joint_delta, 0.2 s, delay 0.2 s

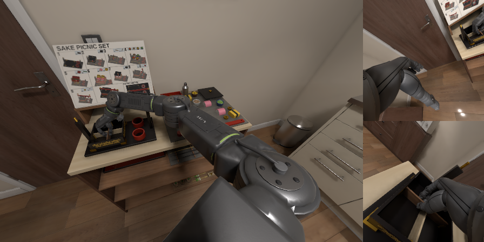R joints 81 17 -87 44 115 -58 -52, 662 -55 867, -1 6 -100, 35 94 5, 0, tips 13 32 105, 20 46 105, 4 45 105, -9 36 48, -18 35 44. L joints 8 116 20 115 107 -71 33, 428 343 1162, 0 0 -100, -100 0 0, 81, tips 13 10 103, 18 -89 104, 3 -90 105, -11 -90 102, -24 -88 86. Torso joints 655. Base. Head -42 43. Camera 115 -55 1331, 54 -50 -68, -67 -74 0

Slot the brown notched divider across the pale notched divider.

R501502499505498502506505t500497500i500503500m500503500r500500500l500499501 B500500500 E501500
